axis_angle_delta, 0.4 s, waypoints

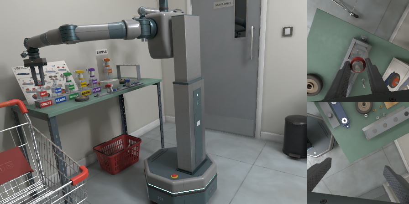R 512 -328 1217, 0 0 -100, 79 -61 0, 125. L 618 673 994, 0 0 -100, 85 53 0, 36. Base. Camera -887 1410 1222, 59 -76 -26, -80 -60 -8

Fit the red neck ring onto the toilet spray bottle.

right position: 0.0 -0.1 0.0
left position: 0.0 0.0 -1.4; rotation: -0.76 0.52 -0.37 0.4; gripper: 3.1
base: 0.0 -0.1 0.0
